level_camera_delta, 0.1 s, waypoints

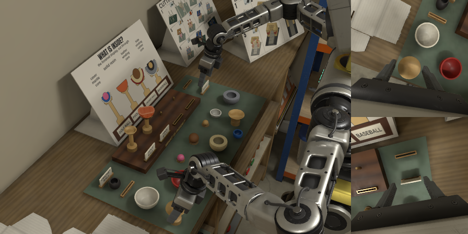R 118 921 1310, -16 98 8, 45 0 89, 72. L 1 920 685, -33 94 10, 30 0 95, 70. Base. Camera 992, 0 65 76, 100 0 0

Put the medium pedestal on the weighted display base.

R500500500 L500503500500501500500 B500500500
